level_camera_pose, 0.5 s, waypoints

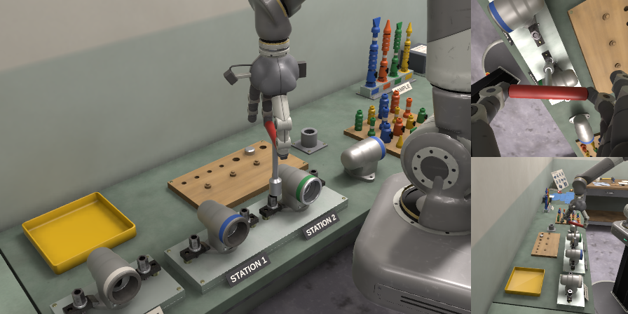R 60 505 964, 0 100 0, -16 0 99, 113, tips 0 -71 176, 30 98 176, 0 65 178, -30 98 176. Camera 1567, -2 50 86, 100 5 0
R515626491500600500484500599113t500500500i500500500m500500500r500500500

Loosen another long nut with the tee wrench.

R513629491500600499484501599099t500530500m500456495
